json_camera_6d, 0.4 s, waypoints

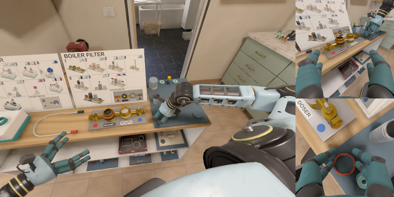R 63 87 606, -32 48 81, 47 -67 58, 36, tips 19 -27 130, 19 25 130, -19 34 131, -19 -35 131. L -279 182 434, 50 -41 77, 85 40 -34, 112, tips 19 66 131, 19 -66 131, -19 -66 131, -19 66 131. Base. Head -27 49. Camera 546, 0 -66 -75
{"right": {"position": [0.063, 0.087, 0.606], "rotation": [-0.821, -0.570, 0.009, 0.469, -0.666, 0.580], "gripper": 0.036, "thumb": [0.019, -0.027, 0.130], "index": [0.019, 0.025, 0.130], "middle": [-0.019, 0.034, 0.131], "ring": [-0.019, -0.035, 0.131]}, "left": {"position": [-0.279, 0.182, 0.434], "rotation": [0.164, -0.823, -0.543, 0.853, 0.395, -0.342], "gripper": 0.112, "thumb": [0.019, 0.066, 0.131], "index": [0.019, -0.066, 0.131], "middle": [-0.019, -0.066, 0.131], "ring": [-0.019, 0.066, 0.131]}, "base": [0.000, 0.000, 0.000], "head": [-0.469, 0.851]}

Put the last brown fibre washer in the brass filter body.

{"right": {"position": [0.035, 0.064, 0.584], "rotation": [-0.821, -0.571, 0.008, 0.469, -0.667, 0.579], "gripper": 0.051, "thumb": [0.019, -0.034, 0.131], "index": [0.019, 0.034, 0.131], "middle": [-0.019, 0.034, 0.131], "ring": [-0.019, -0.034, 0.131]}, "left": {"position": [-0.280, 0.182, 0.434], "rotation": [0.162, -0.824, -0.543, 0.856, 0.391, -0.337], "gripper": 0.112, "thumb": [0.019, 0.066, 0.131], "index": [0.019, -0.066, 0.131], "middle": [-0.019, -0.066, 0.131], "ring": [-0.019, 0.066, 0.131]}, "base": [0.000, 0.001, 0.001], "head": [-0.469, 0.851]}
